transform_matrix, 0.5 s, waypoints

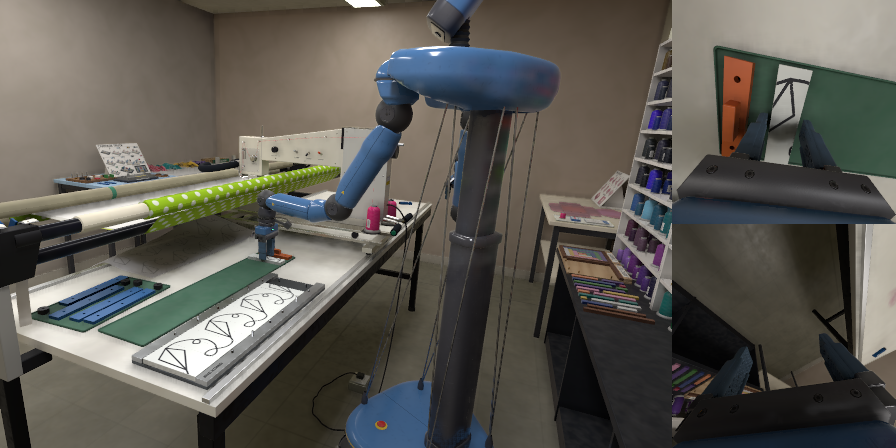R 335 -520 1064, 27 -32 -91, 96 20 21, 94. L 541 402 880, 0 0 -100, -48 88 0, 46. Base. Camera -846 1156 1422, 76 -60 -25, -61 -79 5
right matrix: -0.110 0.956 0.271 0.335 0.925 0.198 -0.325 -0.520 -0.364 0.215 -0.906 1.064; gripper: 0.094
left matrix: -0.879 -0.477 0.000 0.541 -0.477 0.879 -0.002 0.402 0.001 -0.002 -1.000 0.880; gripper: 0.046
base: 0.000 0.000 0.000

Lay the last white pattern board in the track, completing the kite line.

right matrix: -0.110 0.956 0.271 0.335 0.925 0.198 -0.325 -0.519 -0.364 0.215 -0.906 1.064
left matrix: -0.879 -0.478 0.002 0.542 -0.478 0.879 -0.001 0.402 -0.001 -0.002 -1.000 0.871; gripper: 0.031
